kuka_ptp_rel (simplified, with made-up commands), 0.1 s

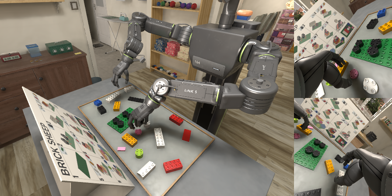R joints 114 57 -119 115 63 -58 69, 539 -226 140, 0 0 -100, 100 0 0, 40, tips 13 13 104, 20 66 106, 5 65 105, -9 34 56, -18 33 50. L joints 84 22 -94 88 52 -61 60, 601 6 64, 1 0 -100, -96 29 -1, 44, tips 13 -11 104, 20 -67 105, 6 -67 105, -8 -35 54, -18 -34 49. Torso joints 715. Base. Camera 864 376 535, -52 -62 -59, -77 63 1

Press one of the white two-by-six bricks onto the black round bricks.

R: PTP_REL {A1 0.37, A2 0.00, A3 0.15, A4 -0.04, A5 0.54, A6 -0.25, A7 -0.34}
L: PTP_REL {A1 1.01, A2 3.92, A3 -0.78, A4 2.98, A5 2.57, A6 2.13, A7 -4.49}
L: GRIP(43.7)
SET_torso({t1 -3.3})
